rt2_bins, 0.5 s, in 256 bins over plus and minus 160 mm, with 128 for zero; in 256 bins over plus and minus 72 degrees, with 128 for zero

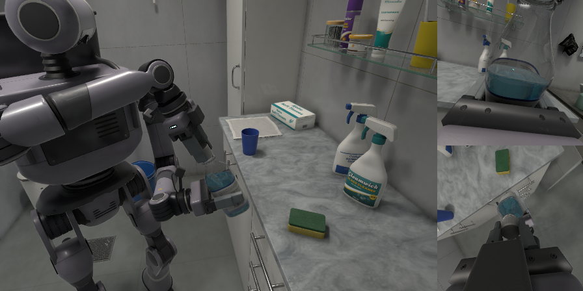R 429 169 1091, 28 32 -91, 55 -83 -12, 36. L 484 229 973, 61 77 21, 78 -63 4, 73. Camera 833 -166 1398, -63 61 -49, 70 71 -3

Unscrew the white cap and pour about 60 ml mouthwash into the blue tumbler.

0 126 127 133 119 121 152 183 128 128 128 128 128 128 62
